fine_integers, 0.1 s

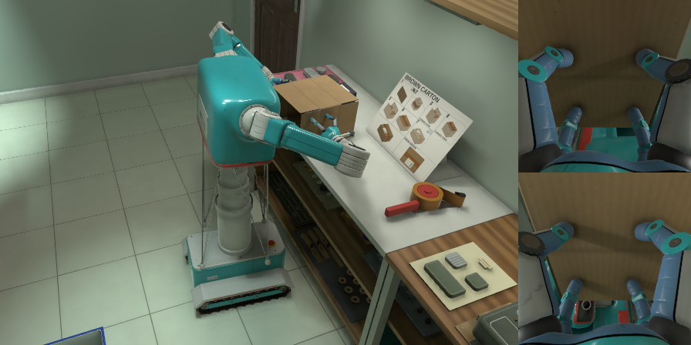R 347 -72 119, -17 99 -1, -69 -12 -71, 84, tips 0 -49 123, 48 0 123, 0 49 123, -49 0 123. L 295 213 116, 19 -98 -1, 69 12 71, 86, tips 0 49 123, 49 0 123, 0 -50 123, -51 0 123. Base. Camera -345 -1536 1112, 23 76 -61, 96 -27 2
34666,-7225,11930,-15509,4885,7405,8415,0,-4897,12290,4787,0,12260,0,4858,12303,-4878,0,12322,29520,21253,11595,14183,7475,-4625,8571,0,4939,12285,4931,0,12278,0,-4972,12323,-5081,0,12315,0,0,0

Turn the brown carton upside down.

34694,-7087,12804,-15507,5025,7666,8773,0,-5159,12303,5087,0,12360,0,4945,12297,-5222,0,12332,29686,21058,12479,14105,7526,-4854,8577,0,5007,12289,5037,0,12338,0,-4946,12327,-5004,0,12326,1,-1,6
